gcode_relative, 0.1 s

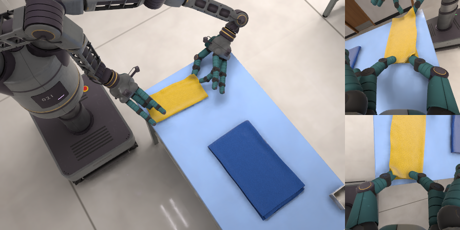R 382 390 828, 38 43 -82, 91 -1 42, 41, tips 0 -36 232, 37 164 207, 0 34 235, -37 164 207. L 411 702 827, 21 -82 -53, -93 0 -37, 42, tips 0 36 232, 37 -164 206, 0 -34 234, -37 -159 211. Camera 1093 176 2396, -34 17 -93, 54 84 -5

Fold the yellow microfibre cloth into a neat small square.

T1 G91 G1 X-1.0 Y-0.1 Z0.6 A0.0 B0.0 C0.0 S50.2
T1 M100 (thumb) 0.0 -1.3 0.0
T2 G91 G1 X-1.0 Y1.9 Z0.8 A0.0 B0.0 C0.0 S50.1
T2 M100 (thumb) 0.0 1.5 0.0
T2 M100 (middle) 0.0 -1.7 0.0
